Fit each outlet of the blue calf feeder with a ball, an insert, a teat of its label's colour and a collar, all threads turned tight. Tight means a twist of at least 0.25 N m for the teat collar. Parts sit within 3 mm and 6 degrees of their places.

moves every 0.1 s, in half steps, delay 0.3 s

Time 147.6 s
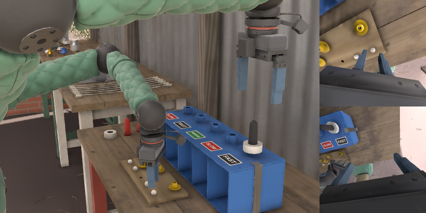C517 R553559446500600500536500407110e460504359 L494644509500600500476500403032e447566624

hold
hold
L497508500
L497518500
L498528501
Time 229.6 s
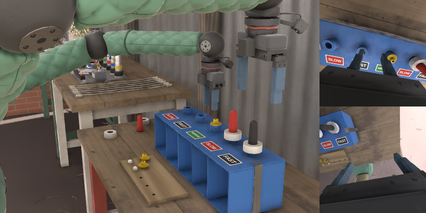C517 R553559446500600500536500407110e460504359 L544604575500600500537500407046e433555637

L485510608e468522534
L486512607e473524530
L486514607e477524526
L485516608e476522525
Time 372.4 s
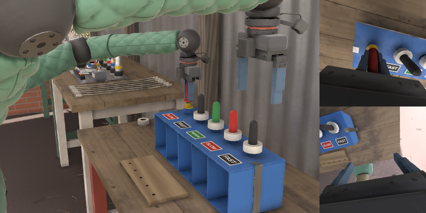C517 R553559446500600500536500407110e459505359 L528604599500600501537501407022e415562654

hold
hold
hold
L498506501
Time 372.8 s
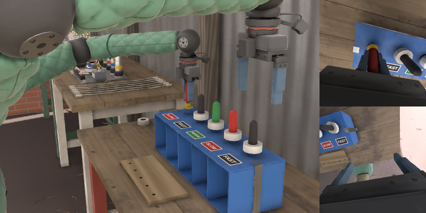C517 R553559446500600500536500407110e459505359 L527604599500600501537500407022e414562655

L498516501
L497520503
L497516503
L497516500
L497522500
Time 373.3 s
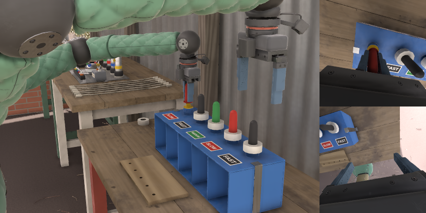C517 R553559446500600500536500407110e459505359 L528606599500600500537501407022e414564655

L498524501
L498520501
L496514501
hold
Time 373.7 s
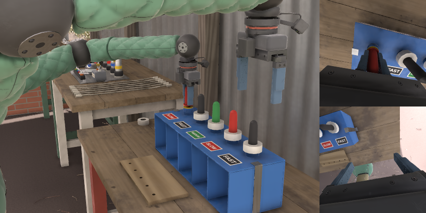C517 R553559446500600500536500407110e459505359 L528609599500600500537500407024e414565655

L496512501500500500500
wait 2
L497504500
L497498500500500500517
L497496500
hold
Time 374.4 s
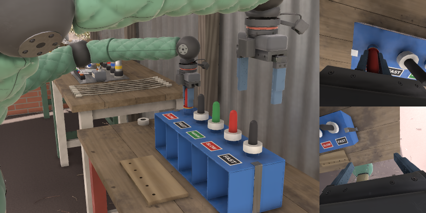C517 R553559446500600500536500407110e460505359 L528610599500600500537500407025e414566655

hold
L496496501
hold
hold
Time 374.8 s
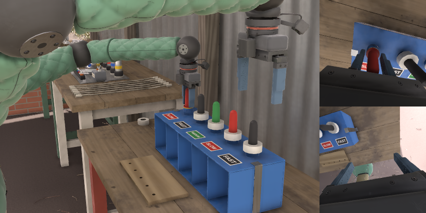C517 R553559446500600500536500407110e459506359 L528610599500600500537500407042e414566655

hold
L498484501500498500530e511494491
L498466501e510484490
L497438500500498500500
L496418501500498500500
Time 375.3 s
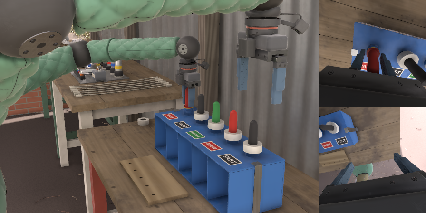C517 R553559446500600500536500407110e459505359 L528609599500600500537500407047e414565655

L492418509500496500500
L485430523
L471452550500496500500e476486512
L459470570e459496526
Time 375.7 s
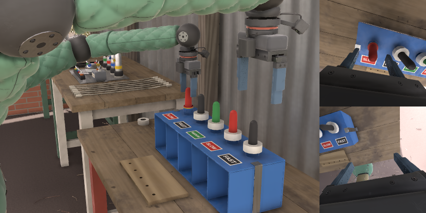C517 R553559446500600500536500407110e459505359 L527596599500600500538500408072e414560654

L450484584499498498500e450508533
L449498586500498500500e450516533
L449522583500496500500e448526535
L454546573e454534532
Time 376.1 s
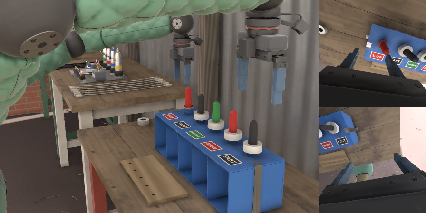C517 R553559446500600500536500407110e459505359 L520587612500600500541500409072e404556659

L455566575500498500500e454542532
L455570575500498500500e454542529
L455570575500496500500e450540528
L454568573
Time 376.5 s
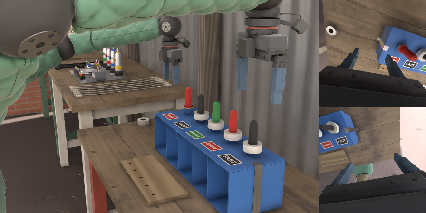C517 R553559446500600500536500407110e459505359 L510596629500600500542500409072e391562667

L454566573500496500500
L456570572
L455570575
L457570574500498500500e457530514
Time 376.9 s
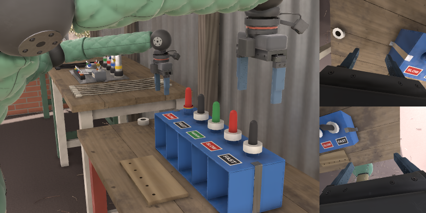C517 R553559446500600500536500407110e459505359 L501611645500600500545500410072e378571674

L456568572500496500500
L456568572
L454568573500496500500
L457566571
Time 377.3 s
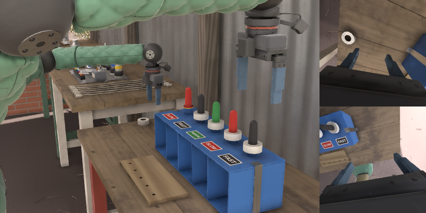C517 R553559446500600500536500407110e459506359 L492627661500600499546499411072e366577677

L462558562503498500500e478520505
L469548551503498500500e484512503
L481532531500496500500
L489520514
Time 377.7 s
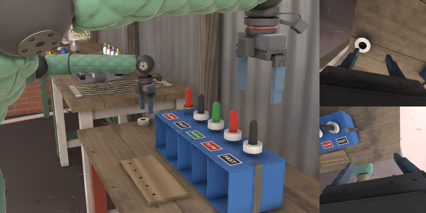C517 R553558446500600500536500407110e460505359 L483641676500600500548500412072e356583679

L495508504
hold
hold
hold
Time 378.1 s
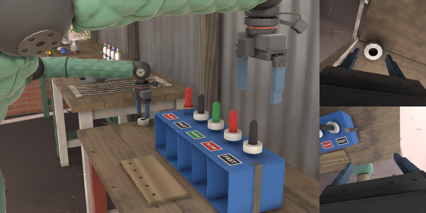C517 R553559446500600500536500407110e460506359 L480647680500600499550499413072e353585680

hold
hold
L501494494
hold
L501496494
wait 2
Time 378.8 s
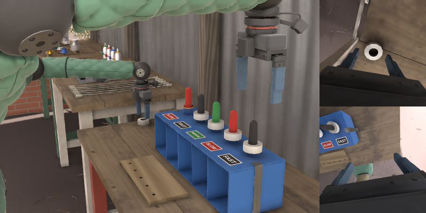C517 R553559446500600500536500407110e460506359 L480647680500600499550500413072e354585680

L499496498502498499500
L499504498502490499500
L499512498500482500500
L499522498500478500500
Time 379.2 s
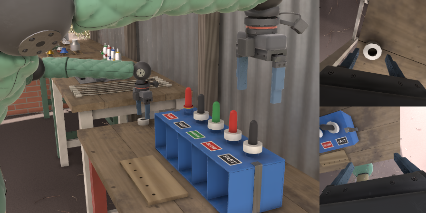C517 R553559446500600500536500407110e460506359 L481647680500600500550500413072e354585680

L499526498500480500500
L497520497500488500500
L497510497
hold
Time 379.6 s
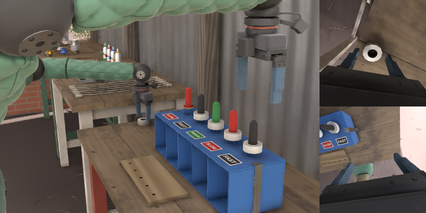C517 R553559446500600500536500407110e460506359 L481651680500600500560500420072e354586680

hold
L499496498500500500460
L500496500500500500460
L499496498500500500460
